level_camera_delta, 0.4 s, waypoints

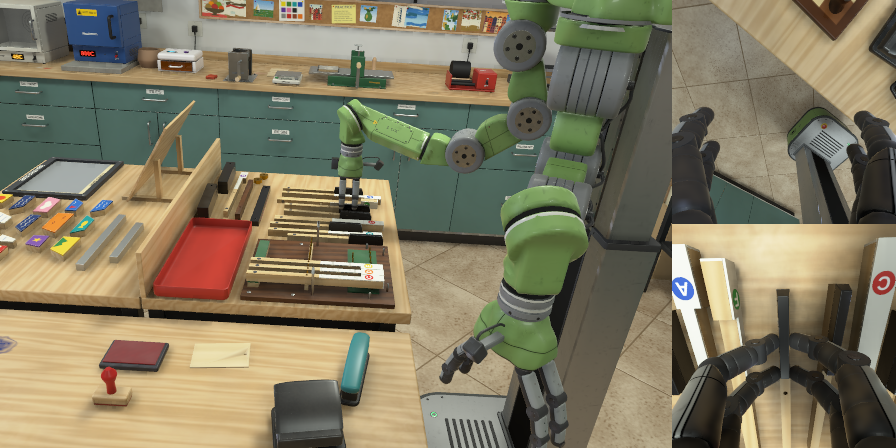R 70 644 1428, 0 100 0, -3 0 -100, 7, tips 18 -11 146, 18 12 146, -18 12 147, -18 -11 147. L 236 504 522, 0 100 0, -58 0 81, 126, tips 18 74 147, 18 -74 147, -18 -74 147, -18 74 147. Base. Camera 677, 2 45 89, 100 -6 0

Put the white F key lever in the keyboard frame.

R500499500500500500504t500498499i500502500m500502499r500497500 B500500500
